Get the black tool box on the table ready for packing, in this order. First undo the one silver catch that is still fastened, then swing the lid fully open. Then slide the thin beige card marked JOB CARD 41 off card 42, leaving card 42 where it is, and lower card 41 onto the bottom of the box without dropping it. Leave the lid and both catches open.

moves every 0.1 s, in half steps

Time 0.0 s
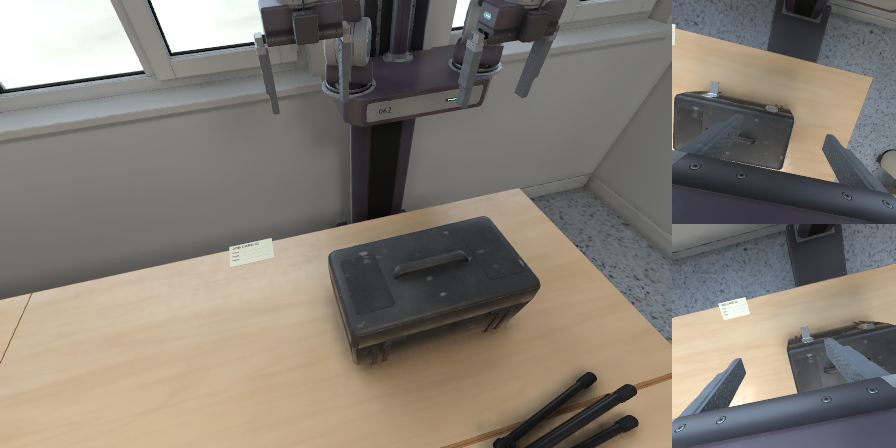C548 R486568381500600500597500523110e500502443 L569574390500600500597500524110e586508452

R502498503 L502498503
R502494503 L502494503
R501482502e500484500 L501482502e500484500
R501464502e500466500 L501466502e500466500
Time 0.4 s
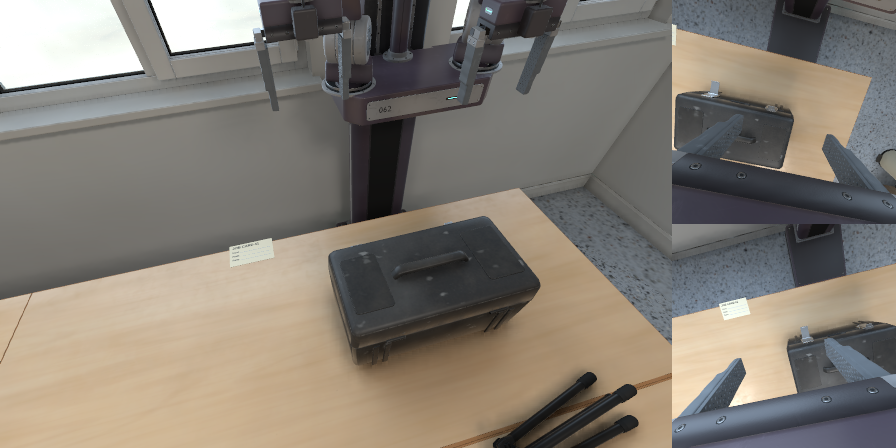C548 R486565381500600500597500523110e500501443 L569571390500600500597500524110e586507452

R501452502e500456500 L501452502e500456500
R502444503e500456500 L502444503e500456500
R502448503e500456500 L502450503e500456500
R502452503e500456500 L502454503e500456500
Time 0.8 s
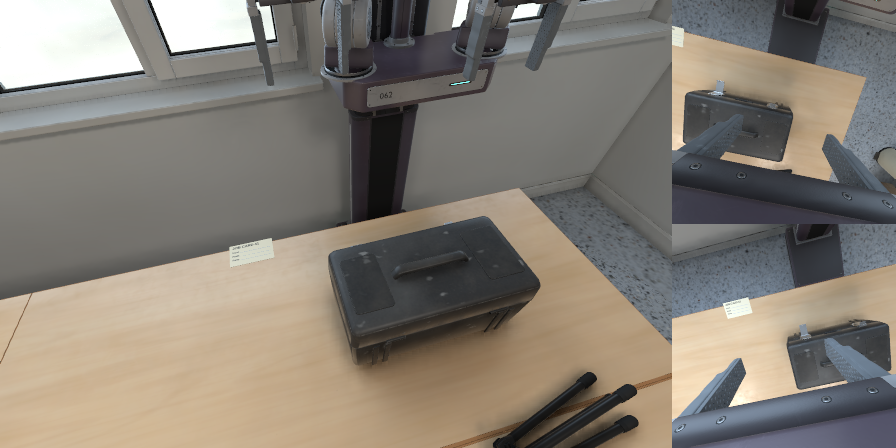C548 R486554381500600500597500523110e500491443 L569561390500600500597500524110e586498452

R502456503e500456500 L502456503e500456500
R502456503e500456500 L501454502e500456500
R502458503e500456500 L501458502e500456500
R501466504e501456502 L501468504e501456502
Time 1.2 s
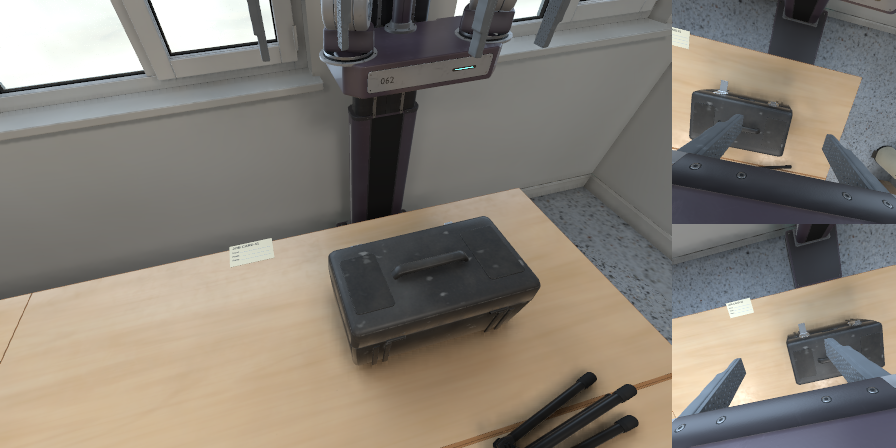C548 R486546381500600500597500524110e500482443 L569552390500600500597500524110e586488451

Re500472500 L501484504e501472502
R501494502
hold
hold
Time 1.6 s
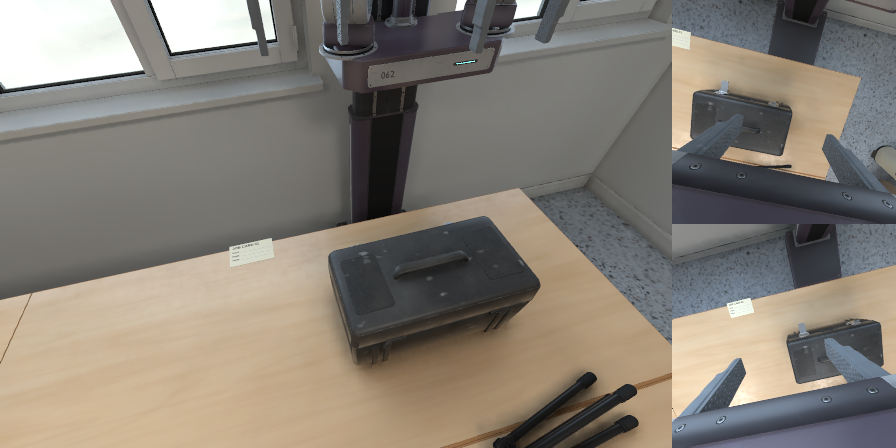C548 R486545381500600500597500523110e500478443 L569551391500600500597500524110e586485452

hold
R522518500497498499491 L497512514514508510495
R543542496497496499475 L491530530529518522486
R564564488497494499500 L484548542540526536500
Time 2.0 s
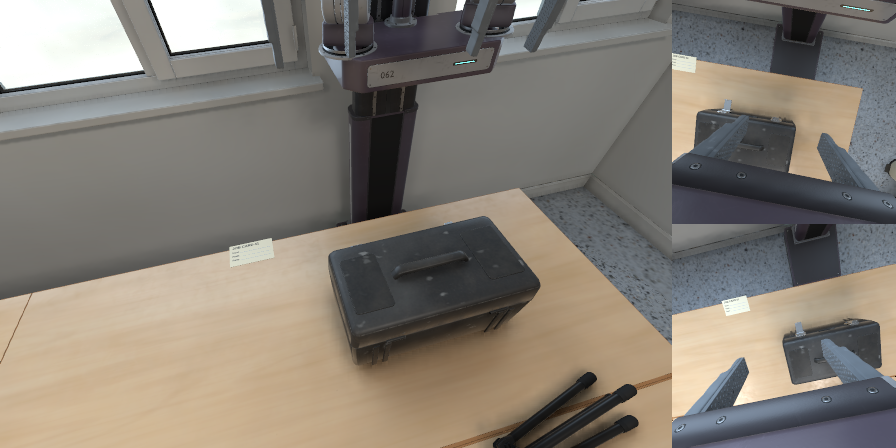C548 R491551380500600499597500525087e501478444 L567555395490598515599507516096e587487448

R580578483496492498468 L480558549551530548490
R589586482493490497500 L478562550550528558500
R589588482493490497484 L477564549548522564491
R587588486493490497500 L476562547542514570500
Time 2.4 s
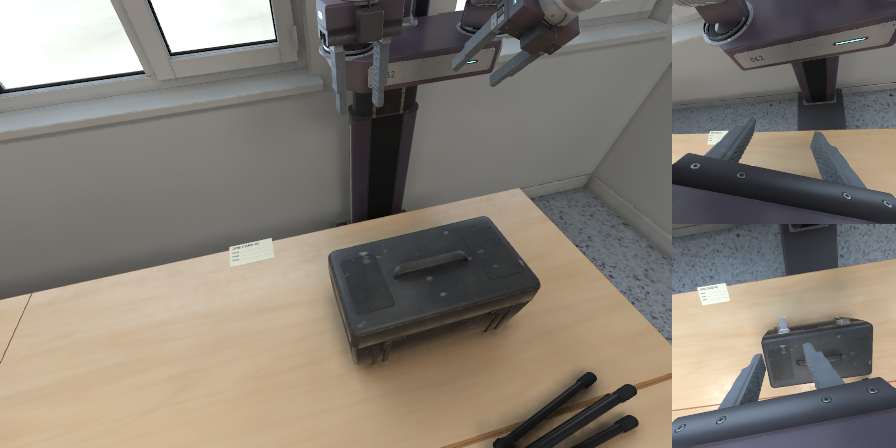C548 R509570376501600496595500532053e505479440 L562569404458575551589545507077e592499433

R585588487493490497484 L476562543537504574489
R587588486493490497500 L476564535529492577500
R588588485494490494484 L479568526524482575490
R588588485494490494500 L482570517515470574500
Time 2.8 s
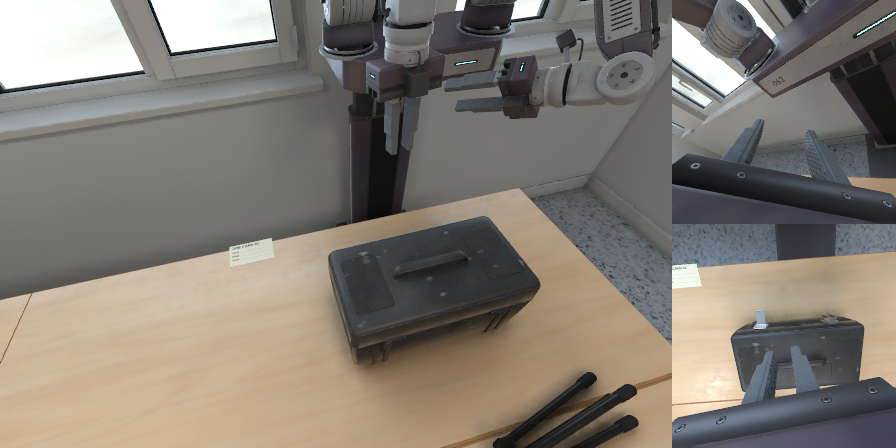C548 R527589372504600493592500539021e512484430 L557583410424529558550583525056e602519420

R585588484493490497487 L483574507510460570489
R585588484493490497500 L483578497503448563500
R585588484492490496493 L488584489497438553489
R585588484492490496500 L492588481493430540500
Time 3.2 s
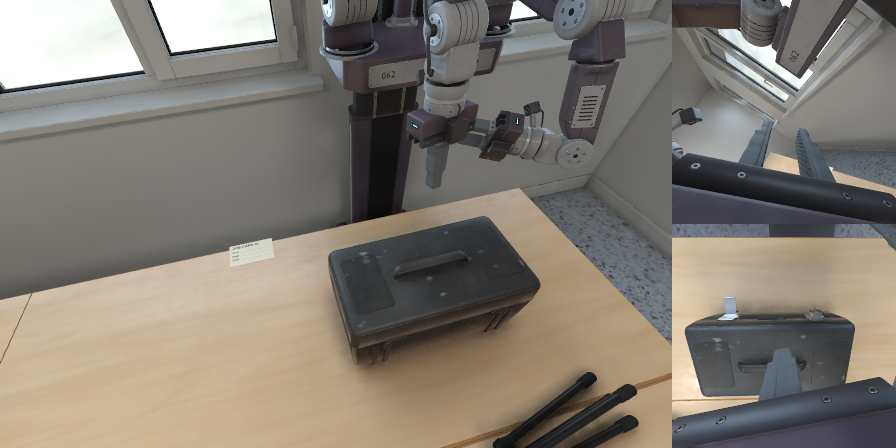C548 R543606369505599490590500545000e523494419 L554598409405491529502593536034e613546416

R585588484494490494500 L496592472492424527492
R584588482495490496500 L498596465489420512500
R582584482493492497500 L501598461488418501500
R566568487493494497500 L503600457489420488500
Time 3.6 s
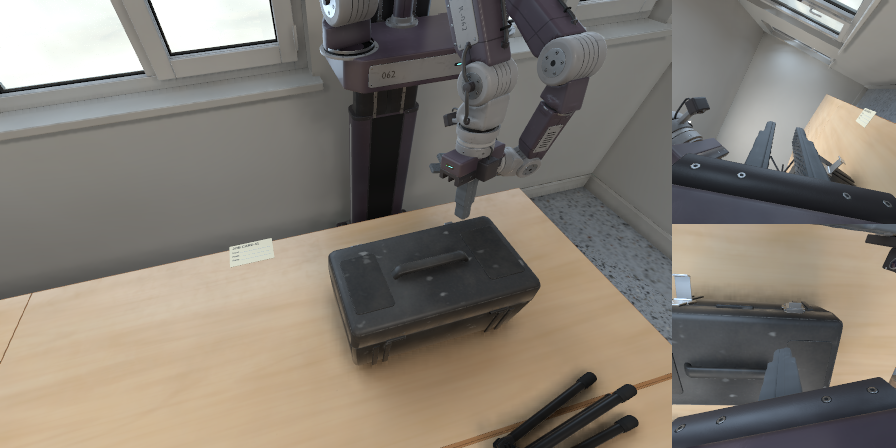C548 R563627365507599486586501551000e535509411 L554621401408479467472594518026e617569422

R547548491495494496500 L506602455491422475500
R523524494 L508604454494426463500
L509602456499432455500
L509580467501448458500
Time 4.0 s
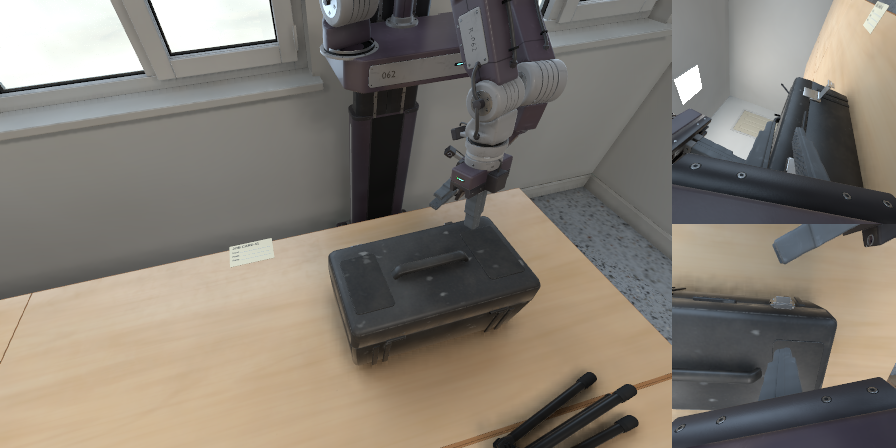C548 R567631364509598485585501553000e539516409 L557643391433498426492600504026e607582425

L506554479501464468500
L502526489499480481500
R501498502
hold
